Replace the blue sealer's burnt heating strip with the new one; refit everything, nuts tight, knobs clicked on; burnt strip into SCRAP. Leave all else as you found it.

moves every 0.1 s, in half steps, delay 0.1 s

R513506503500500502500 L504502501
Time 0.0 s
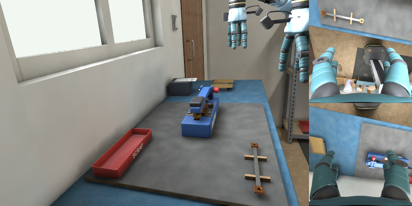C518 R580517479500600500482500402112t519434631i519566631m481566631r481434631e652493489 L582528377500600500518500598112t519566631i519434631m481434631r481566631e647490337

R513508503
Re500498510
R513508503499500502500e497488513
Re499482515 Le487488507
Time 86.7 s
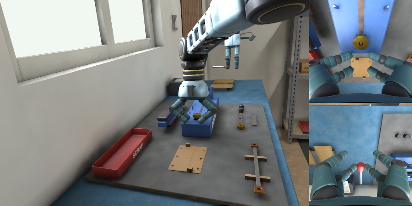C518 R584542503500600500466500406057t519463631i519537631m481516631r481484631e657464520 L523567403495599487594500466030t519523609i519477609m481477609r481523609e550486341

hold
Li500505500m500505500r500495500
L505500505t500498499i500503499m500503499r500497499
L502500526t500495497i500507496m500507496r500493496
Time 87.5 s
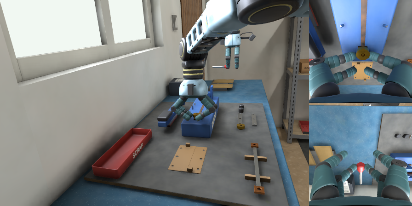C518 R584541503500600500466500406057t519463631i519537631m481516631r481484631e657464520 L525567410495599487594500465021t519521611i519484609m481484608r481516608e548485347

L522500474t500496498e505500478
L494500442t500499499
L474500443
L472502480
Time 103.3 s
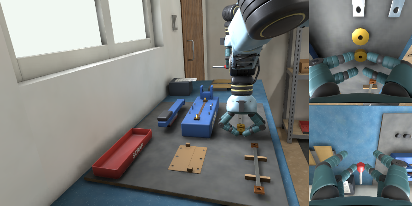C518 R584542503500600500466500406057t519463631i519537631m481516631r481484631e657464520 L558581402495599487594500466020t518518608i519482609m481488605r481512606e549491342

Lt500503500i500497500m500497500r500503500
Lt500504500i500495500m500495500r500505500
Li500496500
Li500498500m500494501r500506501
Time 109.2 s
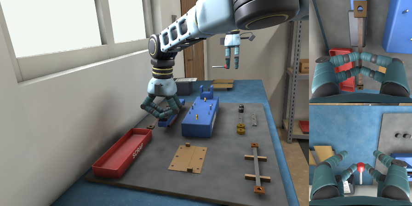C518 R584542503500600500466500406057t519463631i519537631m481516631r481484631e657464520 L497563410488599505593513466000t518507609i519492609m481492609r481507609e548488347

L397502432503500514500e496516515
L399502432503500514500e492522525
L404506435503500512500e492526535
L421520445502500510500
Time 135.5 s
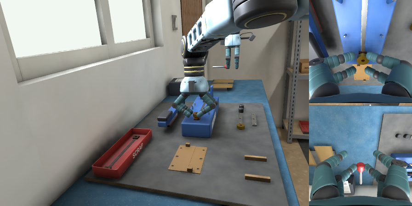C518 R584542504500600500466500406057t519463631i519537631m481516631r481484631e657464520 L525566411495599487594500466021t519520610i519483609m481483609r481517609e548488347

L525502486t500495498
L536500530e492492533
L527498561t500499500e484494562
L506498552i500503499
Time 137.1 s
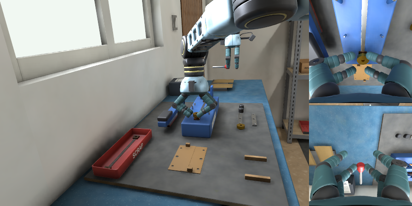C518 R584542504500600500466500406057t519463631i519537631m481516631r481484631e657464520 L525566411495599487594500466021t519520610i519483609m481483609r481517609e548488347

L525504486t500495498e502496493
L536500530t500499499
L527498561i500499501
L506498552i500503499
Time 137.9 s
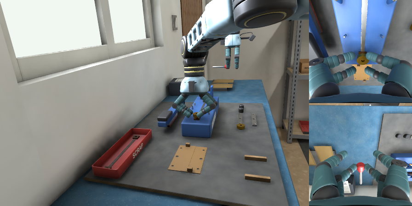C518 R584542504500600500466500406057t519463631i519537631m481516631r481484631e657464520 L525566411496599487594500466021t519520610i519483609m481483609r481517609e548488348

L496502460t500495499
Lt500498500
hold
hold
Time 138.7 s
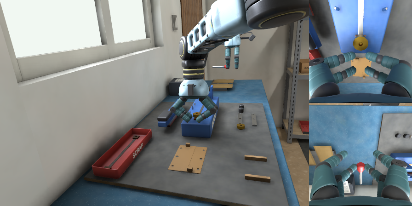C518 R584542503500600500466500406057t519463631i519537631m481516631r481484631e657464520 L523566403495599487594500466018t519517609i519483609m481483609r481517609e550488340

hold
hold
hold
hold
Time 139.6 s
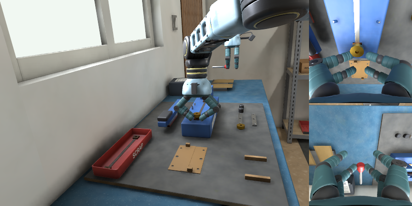C518 R583542503500600500466500406057t519463631i519537631m481516631r481484631e657464520 L526566407495599487594500466024t519517609i519477611m481483609r481517609e549488344

L471498493i500506497
L474500453i500502499
L489502437e512498456
L512502464t500495498
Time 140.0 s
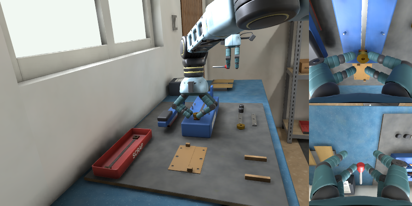C518 R584542504500600500466500406057t519463631i519537631m481516631r481484631e657464520 L525566410495599487594500466022t519522611i519483609m481483609r481517609e548488346

L535502508
L535498549
L517498562
L494500534
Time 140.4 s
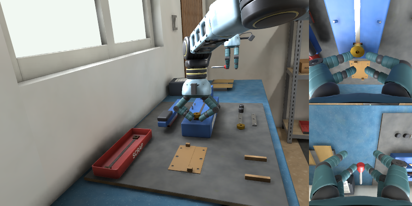C518 R583542503500600500466500406057t519463631i519537631m481516631r481484631e657464520 L526566407495599487594500466023t519517609i519478611m481483609r481517609e549487344

L471500493i500505497
L474500451i500502499
L489500437
L511502462
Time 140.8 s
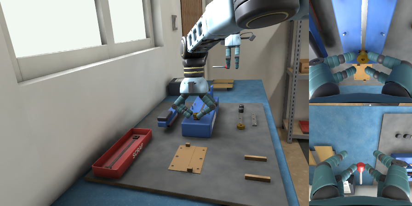C518 R584542504500600500466500406057t519463631i519537631m481516631r481484631e657464520 L525566410495599487594500466022t519521610i519483609m481483609r481517609e548488346

L533502508i500499500
L534500547
L517498562
L494500534i500505498
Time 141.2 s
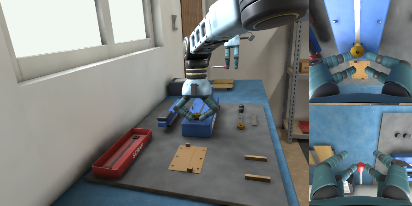C518 R583542503500600500466500406057t519463631i519537631m481516631r481484631e657464520 L526566407495599487594500466023t519517609i519478611m481483609r481517609e549488344

L471498493i500506498
L474500453i500502499
L489500437t500499500i500501500e512498456
L512502464
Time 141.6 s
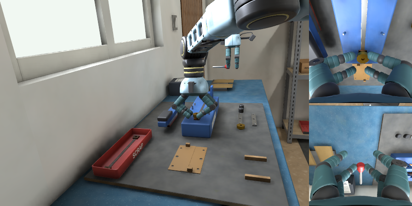C518 R584542504500600500466500406057t519463631i519537631m481516631r481484631e657464520 L525566410495599487594500466022t519521611i519483609m481483609r481517609e548488346

L535502508t500497499
L535498549t500499499
L517498562
L492500535t500501500
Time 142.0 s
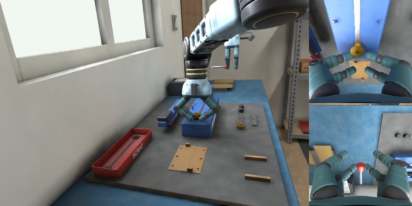C518 R583542503500600500466500406057t519463631i519537631m481516631r481484631e657464520 L526567407495599487594500466023t519517609i519478611m481483609r481517609e549488344

L471500491i500505497
L474500451i500502499
L491500436t500499500
L512502464t500495498
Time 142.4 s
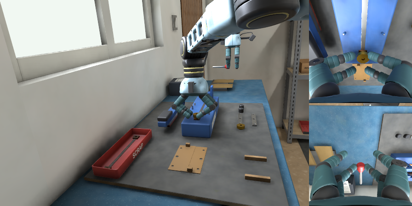C518 R584542504500600500466500406057t519463631i519537631m481516631r481484631e657464520 L525566410495599487594500466022t519522610i519483609m481483609r481517609e548488346

L535502508i500499501
L535500549
L517498562
L492500535i500505497
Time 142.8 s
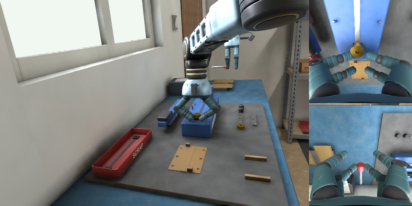C518 R583542503500600500466500406057t519463631i519537631m481516631r481484631e657464520 L526567407495599487594500466023t519517609i519478611m481483609r481517609e549488344

L471498493i500506497e498500509
L472500451t500500501i500502499e507496471
L489500437
L512502464
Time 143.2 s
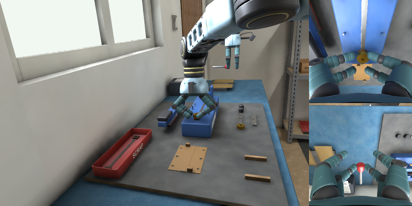C518 R584542504500600500466500406057t519463631i519537631m481516631r481484631e657464520 L525566410495599487594500465022t519521611i519483609m481483609r481517609e548488346

L535502508t500497498
L534500547t500499499
L517498562
L493500537t500501500
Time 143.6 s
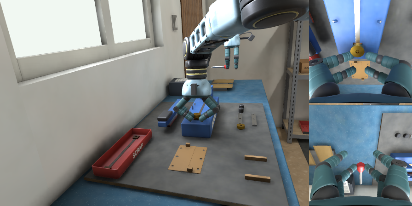C518 R583542503500600500466500406057t519463631i519537631m481516631r481484631e657464520 L526567407495599487594500466022t519517609i519478611m481483609r481517609e549487344

L472498494i500506497
L474500451i500502499
L490500434t500499500
L513502460
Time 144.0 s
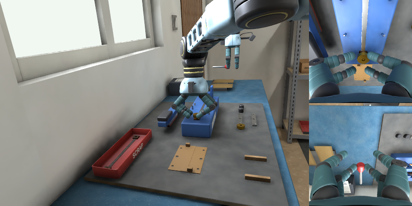C518 R584542504500600500466500406057t519463631i519537631m481516631r481484631e658464520 L525566410495599487594500466022t519521610i519483609m481483609r481517609e548488347

L534502506t500498499i500501500m500501500r500499500
L535498549i500499500m500499500r500500501
L518498564
L495498538i500506497m500499500r500501500
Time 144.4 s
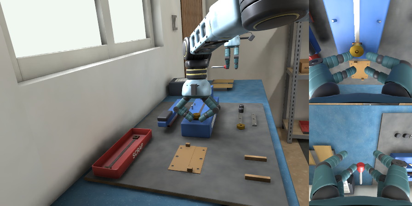C518 R583542503500600500466500406057t519463631i519537631m481516631r481484631e657464520 L526567407495599487594500466024t519518609i519478612m481483609r481516609e549488344

L471498493i500506497
L472500451i500502499
L488500433t500499500
L495502446
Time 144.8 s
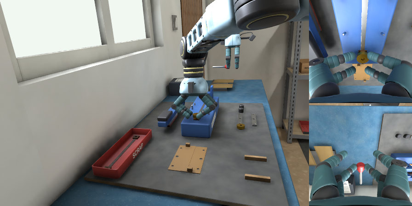C518 R584542504500600500466500406057t519463631i519537631m481516631r481484631e657464520 L524566410495599487594500466022t519521610i519483609m481483609r481517609e548488346

Lt500497499e503498489
Lt500499500
hold
hold
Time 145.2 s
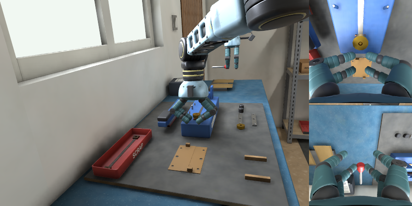C518 R583542503500600500466500406057t519463631i519537631m481516631r481484631e657464520 L523567403495599487594500466018t519517609i519483609m481483609r481517609e550488340

hold
hold
hold
L504496501
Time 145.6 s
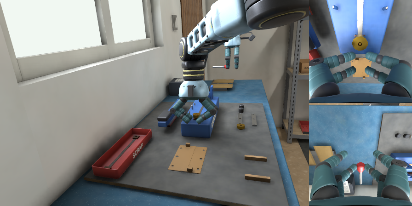C518 R584542503500600500466500406057t519463631i519537631m481516631r481484631e657464520 L523567403495599487594500466018t519517609i519483609m481483609r481517609e550488340

hold
hold
hold
L509502510500486500500t500506500i500494500m500495500r500505500
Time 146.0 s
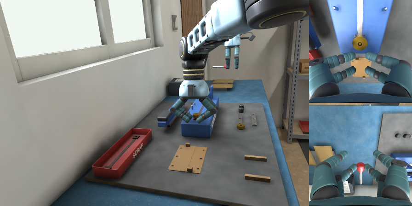C518 R584542503500600500466500406057t519463631i519537631m481516631r481484631e657464520 L523566403495599487594500466018t519517609i519483609m481483609r481517609e550488340

L515502521500472500500
L519502528500460500500
L520502530500460500500
L515502521500472500500
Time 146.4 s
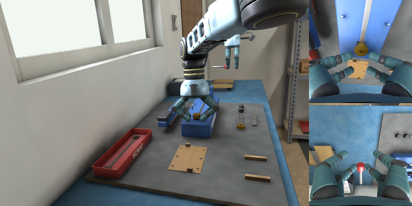C518 R584542503500600500466500406057t519463631i519537631m481516631r481484631e657464520 L525567406497599486598500482029t519522609i519478609m481478609r481522609e549488343

hold
hold
hold
hold
Lt500488500i500512500m500511500r500489500
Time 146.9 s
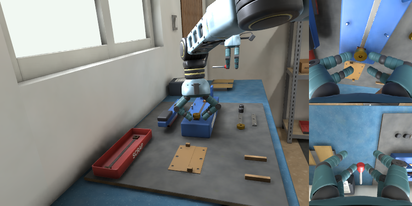C518 R584542503500600500466500406057t519463631i519537631m481516631r481484631e657464520 L526567408499599486600500491030t519523609i519477609m481478609r481522609e548488346

hold
Lt500499499i500502499m500503499r500497499
Lt500496494i500508493m500505494r500495494
Lt500491490i500516486m500511489r500489489
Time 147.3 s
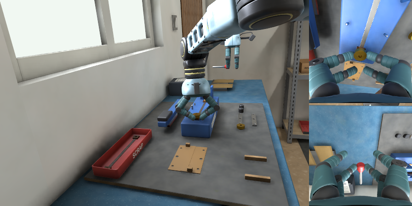C518 R584542503500600500466500406057t519463631i519537631m481516631r481484631e657464520 L526567408499599486600500490021t519518610i519481610m481485609r481515609e548488346

Lt500488490i500518484m500514487r500486487
L502498501500506502500i500517486m500510492r500490492
L500498502500520502500t500486492i500519487m500507498r500493498
L499498502500534500500i500519486m500506498r500494498
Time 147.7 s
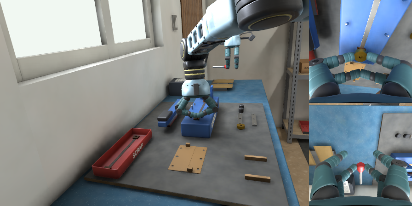C518 R584542503500600500466500406057t519463631i519537631m481516631r481484631e657464520 L526567408498599486599500488018t519517607i519483607m481494600r481506600e548488346

L497498503500540500500t500487492
L497498503500542500500m500506496r500494496
L497498503500544500500
L497498503500544500500
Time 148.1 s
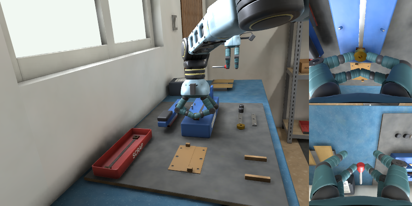C518 R584542503500600500466500406057t519463631i519537631m481516631r481484631e657464520 L525567409495599487594500466017t519516608i519483608m481495603r481505603e548488345

L497498503500544500500
L499498502500536500500e498498509
L500498502500522500500
hold
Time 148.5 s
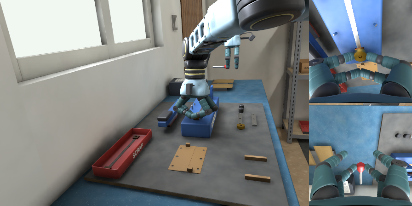C518 R584542503500600500466500406057t519463631i519537631m481516631r481484631e657464520 L524567409492599489583500444018t519516608i519483608m481495603r481505603e549488345

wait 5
L504498501
hold
Li500520484
hold
hold
Lt500493497i500511493m500503498r500497498
Lt500499500i500499500m500500501r500500501
Lt500502500i500498500m500498500r500502500
Lt500504500i500496500m500496500r500504500
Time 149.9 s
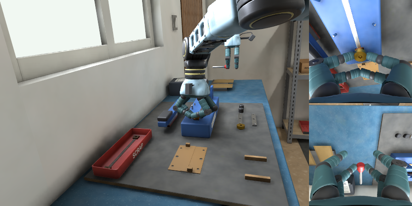C518 R584542503500600500466500406057t519463631i519537631m481516631r481484631e657464520 L524567409492599489582500443019t519517609i519482609m481494603r481506603e549488345

Lt500507500i500495500m500489502r500511502
Lt500507500i500494500m500487504r500513504
Lt500502500i500498500m500489504r500511504
Lm500492503r500508503
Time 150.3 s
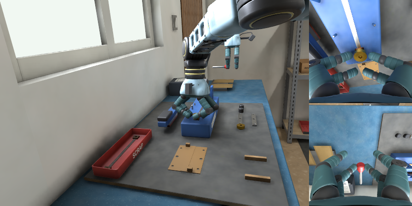C518 R584542503500600500466500406057t519463631i519537631m481516631r481484631e657464520 L524567410492599489582500443031t519524609i519476609m481485605r481515605e549488345

L504492499i500502500
L502478500m500497502r500503502
L518466500500498500500
L546464501500492500500
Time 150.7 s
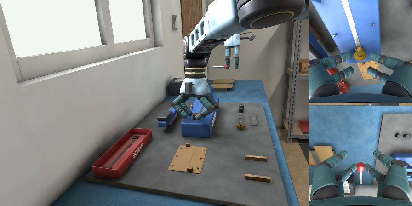C518 R584542503500600500466500406057t519463631i519537631m481516631r481484631e657464520 L524566409492599489582500442030t519523609i519477609m481478608r481522608e549487345

L579484501500484500500
L604514504500480500500
L618542504498476500500
L624556503500476498500e492518527
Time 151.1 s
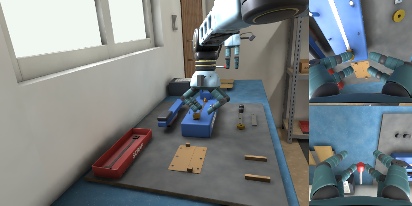C518 R584542503500600500466500406057t519463631i519537631m481516631r481484631e657464520 L535562410492599488586501449030t519523609i519477609m481477609r481523609e549486343

L620556502500476498500e491518529
L610550502500478498500e490518535
L585538502500482498500
L550522502
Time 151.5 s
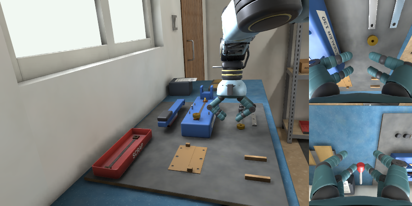C518 R584542503500600500466500406057t519463631i519537631m481516631r481484631e657464520 L555572410494599487592500461030t519523609i519477609m481477609r481523609e548489347

hold
hold
hold
hold
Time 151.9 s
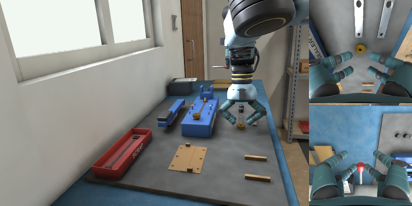C518 R584542503500600500466500406057t519463631i519537631m481516631r481484631e657464520 L561575411495599487594500466030t519523609i519477609m481477609r481523609e547491350

hold
hold
L502502500
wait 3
L502522500
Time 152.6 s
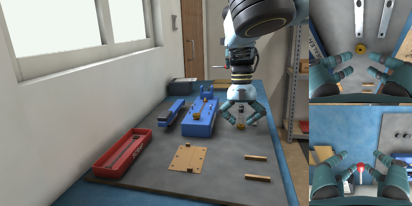C518 R584542503500600500466500406057t519463631i519537631m481516631r481484631e657464520 L561575411496599487594500466030t519523609i519477609m481477609r481523609e547491349

L502540500500502502500
L504538499
L504522499
hold
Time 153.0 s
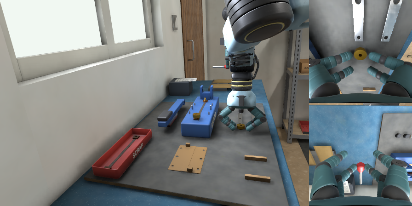C518 R584542503500600500466500406057t519463631i519537631m481516631r481484631e657464520 L561580410495599487594500465030t519523609i519477609m481477609r481523609e547493351

hold
hold
Lt500495501i500505500m500505500r500495500
hold
Lt500495500i500505500m500505500r500495500
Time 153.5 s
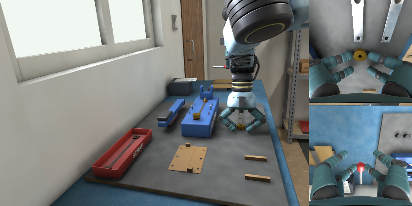C518 R584542503500600500466500406057t519463631i519537631m481516631r481484631e657464520 L561581410495599487594500465025t519521609i519479609m481479609r481521609e547493351

Lt500499499i500501499m500501499r500499499
L502500501t500498498i500503498m500502498r500498498
Lt500497497i500506496m500504497r500496497
L502494501t500496498i500507496m500505497r500495497
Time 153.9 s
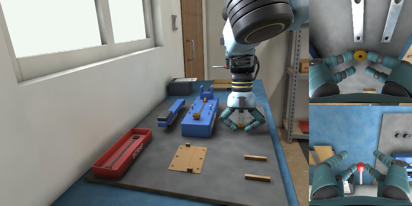C518 R584542503500600500466500406057t519463631i519537631m481516631r481484631e657464520 L561581411495599487594500465022t519519609i519481609m481482608r481518608e547493351

L502470500
L501440504t500496499i500507497m500503499r500497499
L494418518t500495498m500502499r500498499
L485414541m500502500r500498500
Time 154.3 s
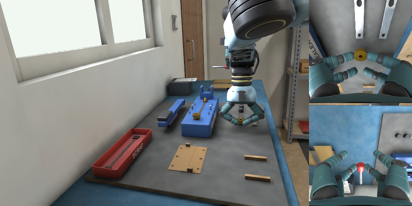C518 R584542503500600500466500406057t519463631i519537631m481516631r481484631e657464520 L560574411495599487594501465020t519518609i519482609m481487606r481513606e547491350

L470434569
L459458594
L450478609e495490598
L450488615
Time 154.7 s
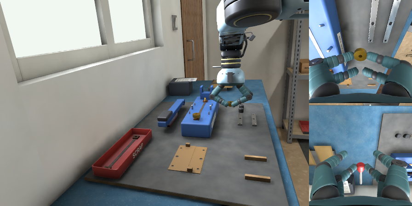C518 R584542503500600500466500406057t519463631i519537631m481516631r481484631e657464520 L554564423495599486594500465020t519518609i519482609m481488606r481512606e546487356

L448490618
L449490613
L456500599
L466508578
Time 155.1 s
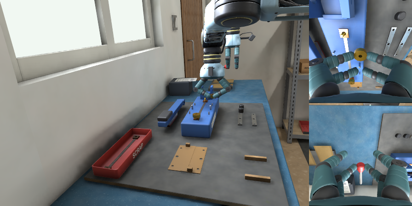C518 R584542503500600500466500406057t519463631i519537631m481516631r481484631e657464520 L545562443495599486594499465020t519518609i519482609m481488606r481512606e547487374

L480510546502500501500
L493506520
hold
hold
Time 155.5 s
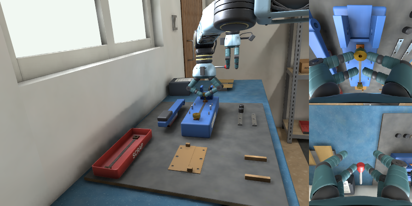C518 R584542503500600500466500406057t519463631i519537631m481516631r481484631e657464520 L541563451496599487594499465020t519517609i519482609m481488606r481512606e549489384

Li500508495
L502500500
hold
L502502500
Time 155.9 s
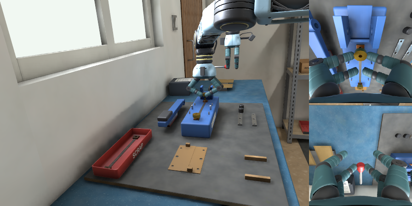C518 R584542503500600500466500406057t519463631i519537631m481516631r481484631e657464520 L541563451495599487594500465020t519518609i519482609m481488606r481512606e549489384

L502508500500500502500
L501514498
L501518498
L502514500
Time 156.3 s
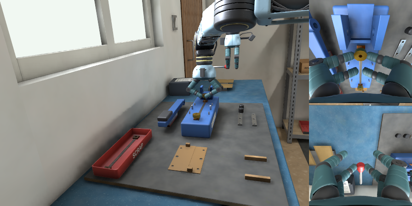C518 R584542503500600500466500406057t519463631i519537631m481516631r481484631e657464520 L540565451494599487594501465020t519518609i519482609m481488606r481512606e549489384

hold
hold
hold
hold
